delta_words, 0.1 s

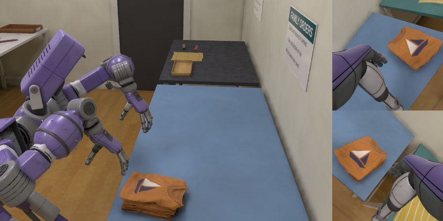R -203 668 1009, -24 97 -2, 97 24 6, 96, tips 16 -12 123, 21 106 124, 3 106 126, -13 107 122. L -135 668 1313, -21 97 11, -86 -24 46, 96, tips 16 12 123, 21 -105 124, 4 -106 126, -13 -106 122. Base. Camera 1720, 0 42 91, 100 0 0

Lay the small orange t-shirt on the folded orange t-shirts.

done
